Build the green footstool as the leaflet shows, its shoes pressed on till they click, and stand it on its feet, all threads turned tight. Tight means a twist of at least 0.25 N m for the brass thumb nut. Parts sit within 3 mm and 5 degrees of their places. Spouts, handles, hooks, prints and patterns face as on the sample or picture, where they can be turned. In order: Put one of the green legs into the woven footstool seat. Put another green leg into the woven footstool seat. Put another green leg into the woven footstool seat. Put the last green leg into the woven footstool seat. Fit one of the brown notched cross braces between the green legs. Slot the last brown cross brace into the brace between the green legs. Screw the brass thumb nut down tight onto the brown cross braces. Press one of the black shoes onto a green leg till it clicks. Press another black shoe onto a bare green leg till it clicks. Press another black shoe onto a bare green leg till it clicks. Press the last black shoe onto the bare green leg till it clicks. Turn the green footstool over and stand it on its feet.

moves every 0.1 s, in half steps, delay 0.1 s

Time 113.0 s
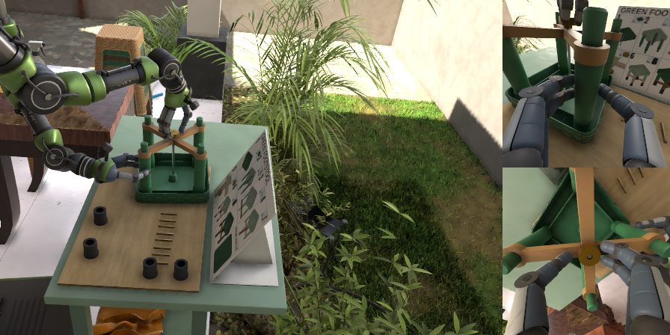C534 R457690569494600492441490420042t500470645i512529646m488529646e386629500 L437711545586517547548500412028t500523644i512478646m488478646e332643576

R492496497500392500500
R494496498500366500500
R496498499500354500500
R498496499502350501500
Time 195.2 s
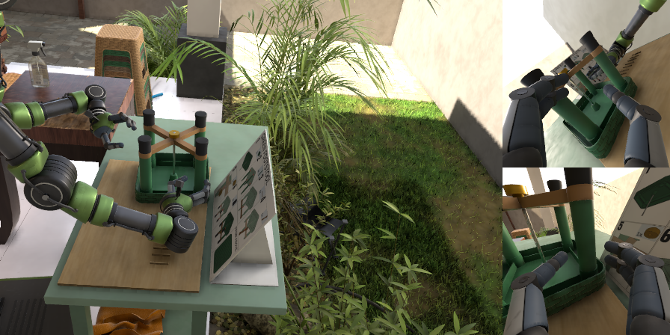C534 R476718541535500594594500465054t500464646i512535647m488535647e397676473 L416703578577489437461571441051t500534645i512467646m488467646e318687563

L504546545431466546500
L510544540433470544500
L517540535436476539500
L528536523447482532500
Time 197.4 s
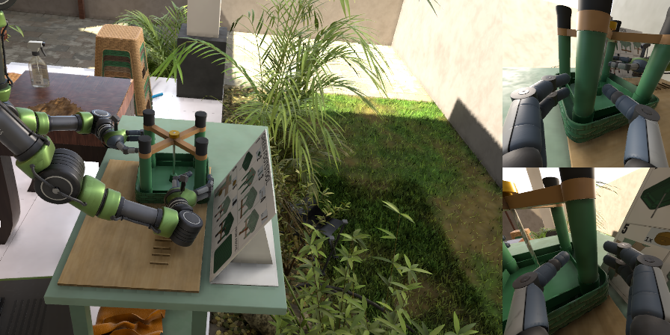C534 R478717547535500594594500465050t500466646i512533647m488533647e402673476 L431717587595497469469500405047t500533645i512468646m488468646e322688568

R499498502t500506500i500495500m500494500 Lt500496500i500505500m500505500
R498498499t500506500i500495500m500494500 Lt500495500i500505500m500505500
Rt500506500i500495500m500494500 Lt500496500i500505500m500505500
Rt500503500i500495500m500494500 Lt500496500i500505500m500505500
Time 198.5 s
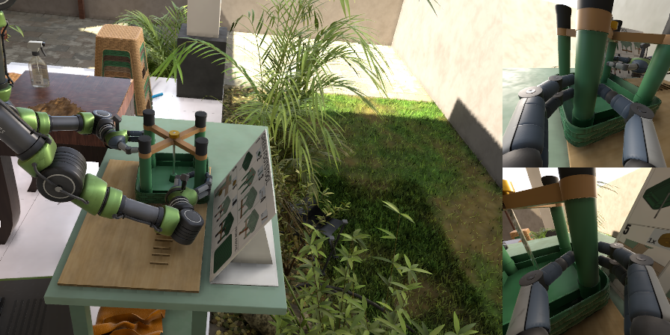C534 R479717548535500594594500465029t500477645i512523646m488523646e403672477 L432717587595497470470500405029t500523644i512477646m488477646e322688568

R498478496498500503500 L500478500498502503500
R498460496494504506500 L501462503494506506500
R494442494484508513500 L506444509484510513500
R490428493473514523500 L511430517473516523500
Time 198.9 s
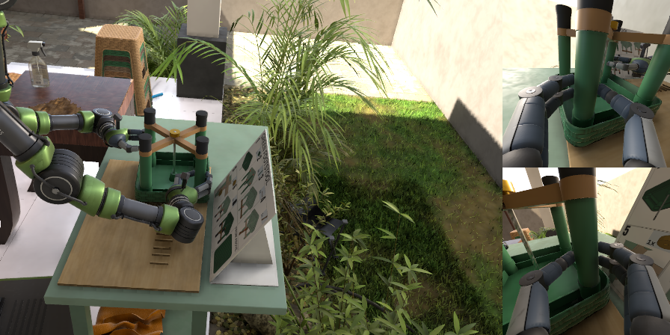C534 R479716548535502594594501465028t500477644i512523646m488523646e400674476 L433715587595498469469498405028t500523644i512477646m488477646e322688568

R487418491465518532500 L518424524465520532500
R487412491461522537500 L521420526460522538500
R485414490461524541500 L525422528459524540500
R485418490462524542500 L524428525460524543500
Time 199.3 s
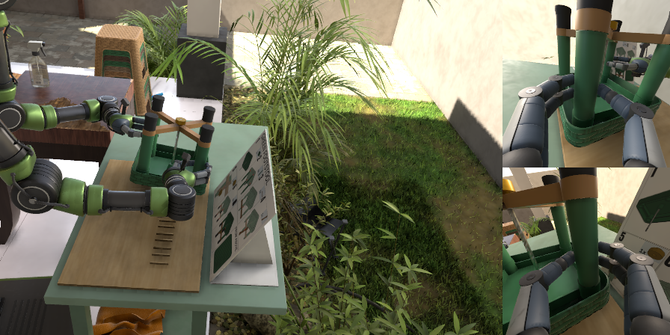C534 R478705548541523588590508456028t500477644i512523646m488523646e386681474 L435705590592507461463478410028t500523644i512477646m488477646e326688572

R484426492463524545500 L524434525459524545500
R484434492463524545500 L523442523460524546500
R484444492464524548500 L523448523462524547500
R484450492465524549500 L525456521465524549500
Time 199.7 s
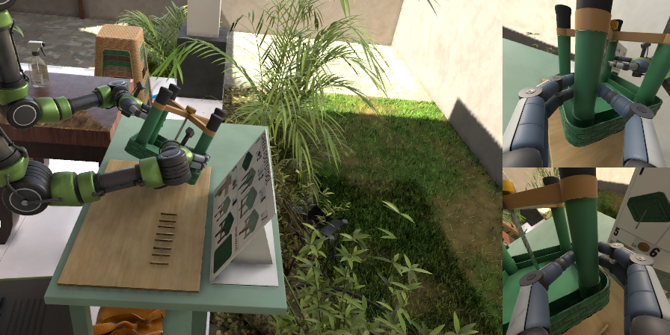C534 R476695547543550575580517443028t500477644i512523646m488523646e382683475 L439695594583517447461450422028t500523644i512477646m488477646e335689579

R481458492466522552500 L523464520467524550500
R481466492468522553500 L520472518469524551500
R479474491469522554500 L519478515468522553500
R479478491472522553500 L517482514469522554500
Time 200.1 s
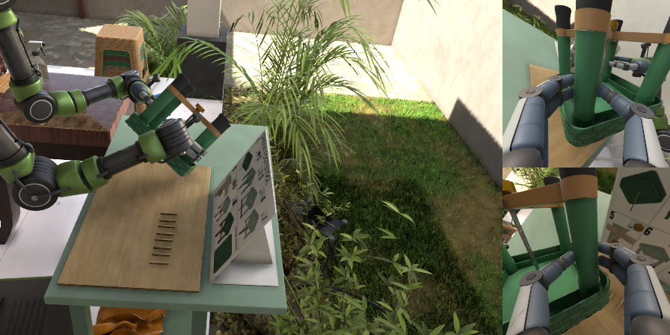C534 R474689545534574558566525429028t500477645i512523646m488523646e387681478 L443690597569527433469428438028t500523644i512477646m488477646e344687588

R478482490474522554500 L517484511472520553500t500472487i500525490m500525490
R478484490475520556500 L515486510474520554500
R476486489476520558500 L513488506475520556500
R474486488477520557500 L511488505477520557500
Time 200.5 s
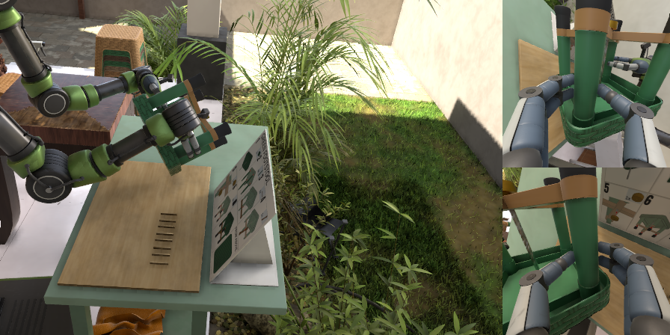C534 R470687544516589543549530418028t500477645i512523646m488523646e394677481 L446688599552533421486412454028t500523644i512477646m488477646e353684594

R473488487479520558500 L511490502479520558500
R471490486480518559500 L507490500479520558500
R471490486482518560500t500530486 L504490498480518559500
R471492483484518561500 L502492494483518558500
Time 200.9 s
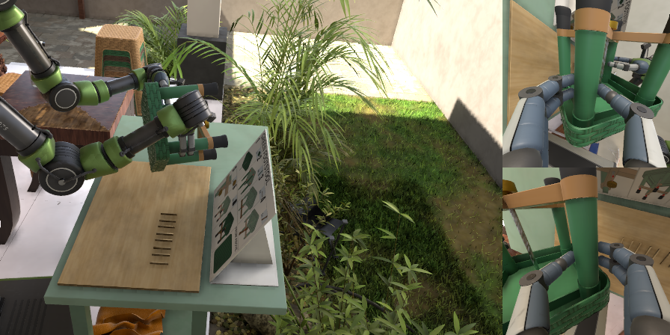C534 R466686543491595531530532410028t500477645i512523646m488523646e400673484 L447687600532536413511407465028t500523644i512477646m488477646e360681600

R469494482484518561500 L500492493485518559500
R467494481486518561500 L499492490486518561500
R464496479488516562500 L496494488486516561500
R462496477490516563500 L494494487488516562500
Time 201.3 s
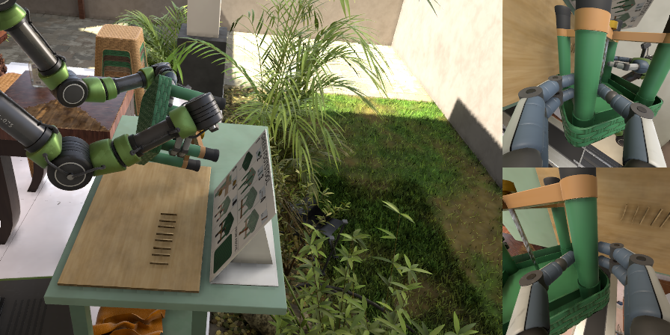C534 R462685541467591525513531406028t500477645i512523646m488523646e405669485 L447687599514536408534411470028t500523644i512477646m488477646e365678603

R461498476490516563500 L491496485490516563500
R459502475493516562500 L489496483491516561500
R457506474493514562500 L486502481493514562500
R455514473494514563500 L483508479493514562500
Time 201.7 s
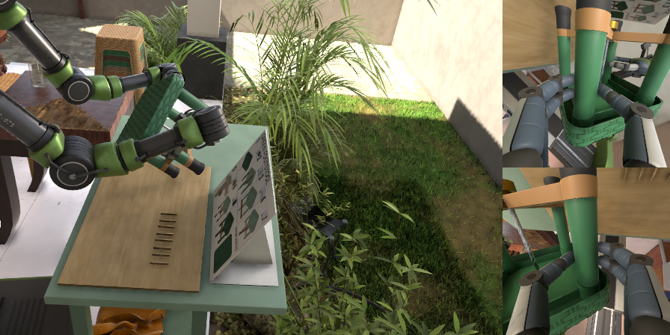C534 R455685537438574524493525403028t500477645i512523646m488522646e407668483 L446686597492530405562427471028t500523644i512477646m488477646e369676604

R453522474496514564500 L481516478494514563500
R453532474497514563500 L479524477497514563500
R451540473499514564500 L479534477497514563500
R449550471499514564500 L479544474500512562500
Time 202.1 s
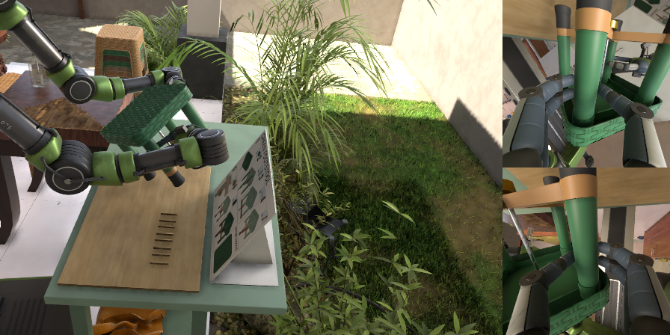C534 R447688534418550528478517404028t500477645i512523646m488522646e405670480 L443688594475521406581451468028t500523644i512477646m488477646e371675603

R448558470499514564500 L477552473500512562500
R448566470501514563500 L475558472501512563500
R450564474501512556500 L476558475501512556500
R458554480504510545500 L480550480502510547500
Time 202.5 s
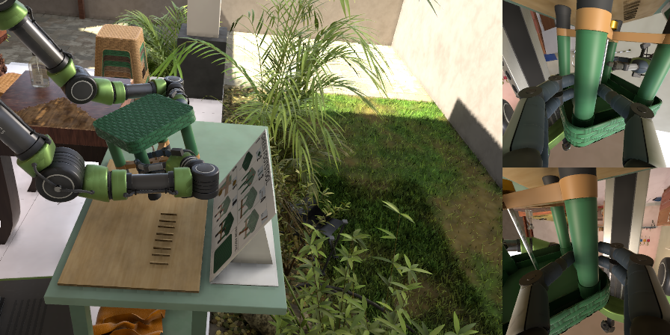C534 R440696530408520534467507406028t500477645i512523646m488523646e400674477 L440696591463510408590480462028t500523644i512477646m488477646e373675603

R471538486502506530500 L484534485503506531500
R482520491501504517500 L489518491
R490508493
L495500497501500503500
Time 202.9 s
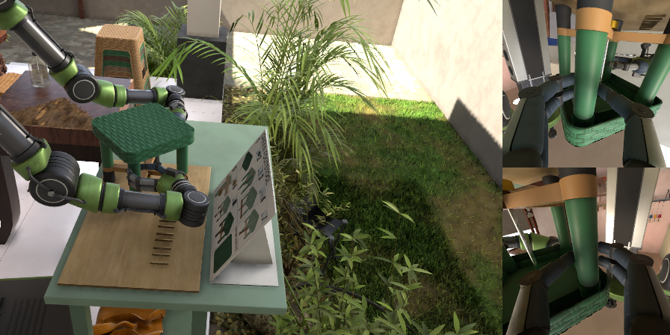C534 R435703528407501538462500407028t500477645i512523646m488523646e398675476 L438703588457503410590499457028t500523644i512477646m488477646e374674603

Rt500529487i500476490m500475490 Lt500472488
hold
hold
R497500498 L499498497
R497502498 L499500497
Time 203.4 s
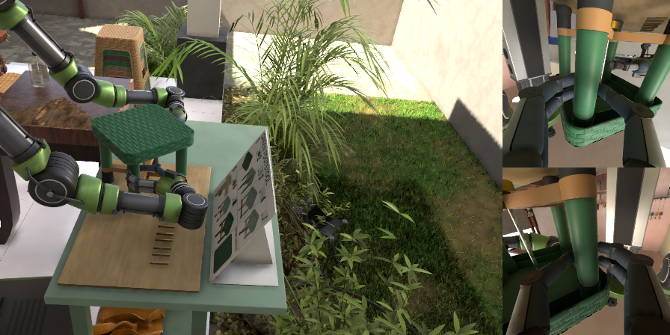C534 R434703528408500538462500408028t500477645i512522646m488522646e398676475 L437703588457503410590500457028t500523644i512477646m488477646e375674603

R497506498 L498504496
R498510496503500499500 L497508498
R498512496 L497510498
R497512498 L497510498
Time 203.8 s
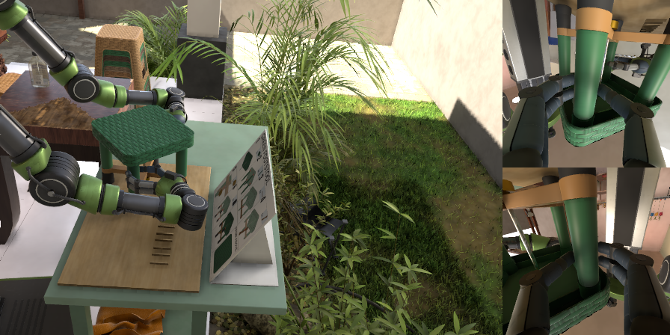C534 R434704528408499538462500408028t500477645i512522646m488522646e398675476 L437704588457503410590500457028t500523644i512477646m488477646e375673603

R497510498 L497508498
R497506498 L497506498
hold
hold
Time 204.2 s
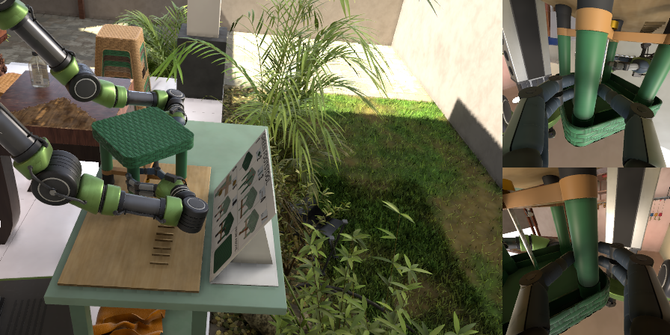C534 R434706528408499538462501408028t500477645i512522646m488522646e399675476 L437706588457502410590500457028t500523644i512477646m488477646e376673603

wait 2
R499504497t500515495i500487496m500487496 L499502497t500486495i500513496m500513496
Rt500499500i500499500m500499500 Lt500501500i500501500m500501500
Rt500499500i500501500m500501500 Lt500501500i500499500m500499500
Rt500498500i500502500m500502500 Lt500502500i500497500m500497500
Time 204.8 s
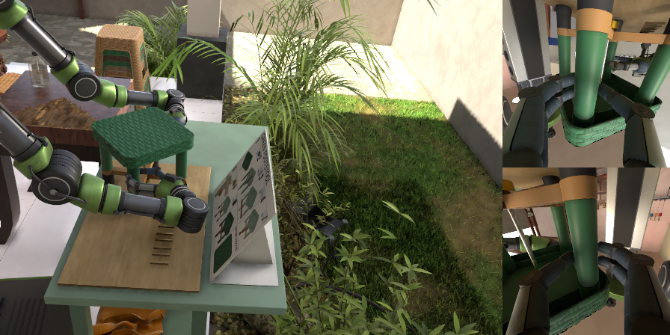C534 R434706528408499538462501408031t500475645i512524646m488523647e400674476 L437706588457502410590500457031t500525644i512476646m488476647e376672604

Rt500497500i500503500m500503500 Lt500503500i500497500m500497500
Rt500492500i500508500m500508500 Lt500508500i500492500m500492500
R497498498t500488500i500513500m500513500 L495498497501500498500t500512501i500488500m500488500
Ri500510500
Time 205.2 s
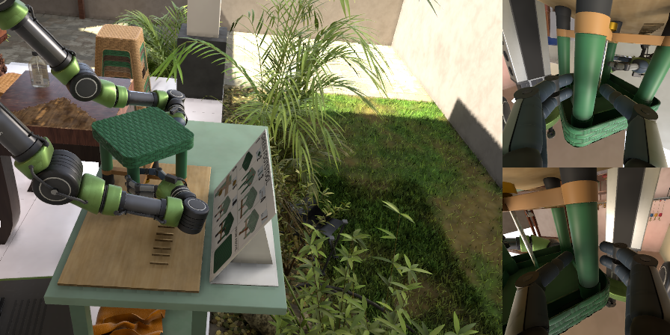C534 R435707528408499538462501408043t500469645i512530647m488529647e400674476 L438707588457503410590500457043t500530645i512470647m488470647e376672604

Ri500506500 Lt500506501
Lt500503500
Rt500498501m500501500
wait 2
R498498496 L498498499
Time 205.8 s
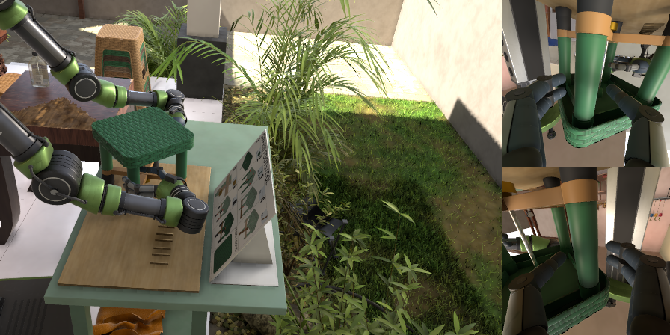C534 R435707528408499538462501408060t500460646i512537647m488538647e400674476 L437707588457503410590500457060t500539645i512462646m488462647e376673603

R501498496 L499496502
R503498495 L501496506
R510496492 L506492513
R519492489 L511488524
R534486484499502497500 L518484538503496499500
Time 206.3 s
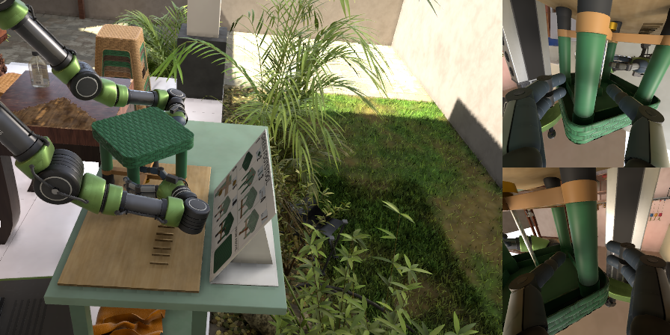C534 R435706527408499538462501408060t500460646i512537647m488538647e401674476 L438706589457503410590500457060t500539645i512462646m488462647e377672604

R549480480499504494500 L525478553504492498500
R564474480499510490500 L529476565507484493500
R571470482498518484500 L535474574512478489500
R576468486499526480500 L536474576516472487500
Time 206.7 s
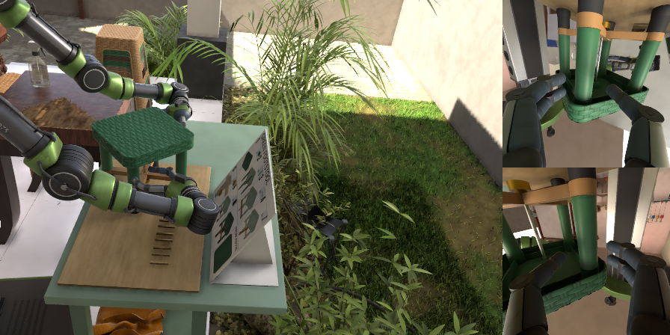C534 R442704525408501540460501408060t500460646i512537647m488538647e407669475 L442704597461505408592500460060t500539645i512462646m488462647e381667610

R581466486498530474500 L536472576516468487500
R583464487499534473500 L530474568516470487500
R584462488497534472500 L522480553512474489500
R581462489499536473500 L516486534
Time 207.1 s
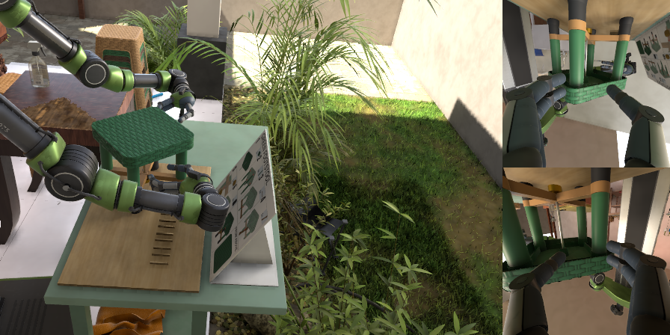C534 R457699523417514554446507416060t500460646i512537647m488538647e410667472 L449700610477516404597495476060t500539645i512462646m488462647e380665615

R577462489499534473500 L508492517505490496500
R566468491498530477500
R550474493498524482500
R532482495499516487500
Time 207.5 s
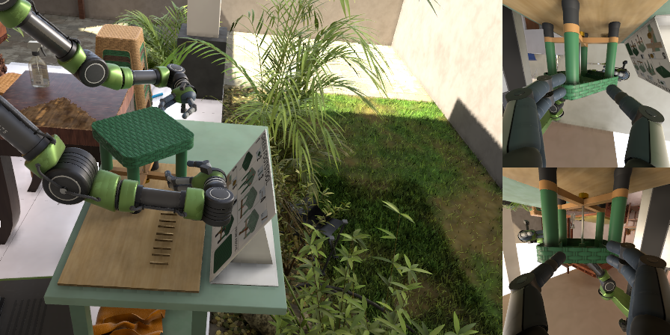C534 R469694523430525567434514426060t500460646i512537647m488538647e410667469 L451699613483519403598493482060t500539645i512462646m488462647e378665616

R517490497
hold
hold
hold
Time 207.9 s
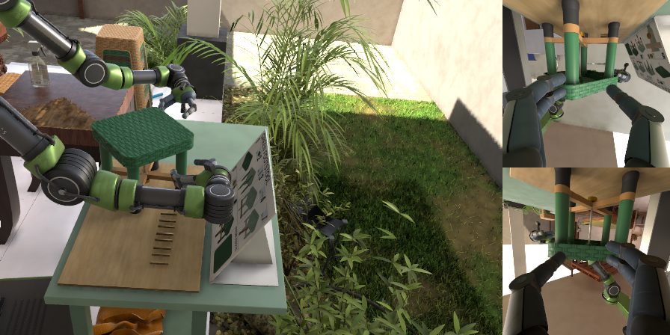C534 R472693522435528571431516430060t500460646i512537647m488538647e410668468 L451699613484519403598493482060t500539645i512462646m488462647e378666616

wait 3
R497498498 L496496495
hold
hold
R497498498
hold
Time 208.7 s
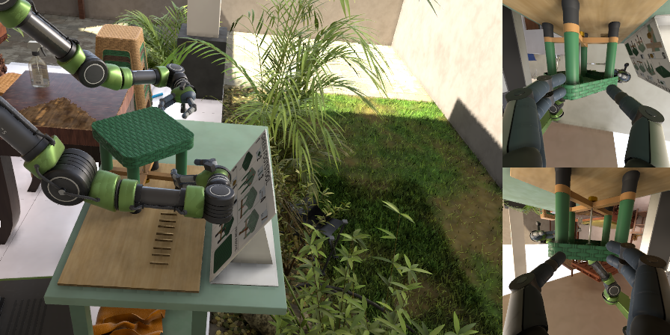C534 R472693522435528571431516430060t500460646i512537647m488538647e410668468 L450699613484519403598493482060t500539645i512462646m488462647e378666616

hold
hold
hold
hold
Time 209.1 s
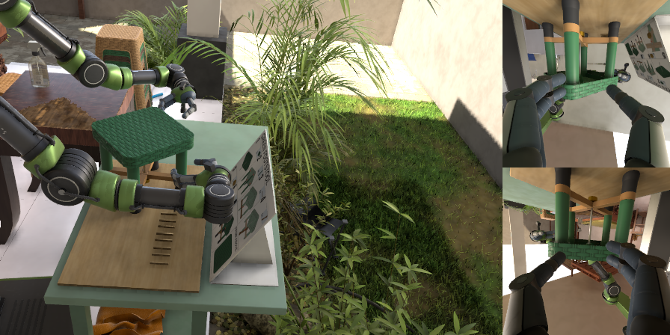C534 R472693522435528571431516430060t500460646i512537647m488538647e410668468 L450699613484519403598493482060t500539645i512462646m488462647e378666616

hold
hold
hold
hold
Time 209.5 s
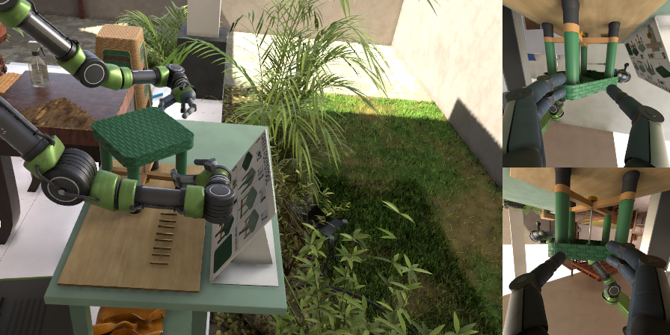C534 R472693522435528571431516430060t500460646i512537647m488538647e410668468 L450699613484519403598493482060t500539645i512462646m488462647e378666616

done
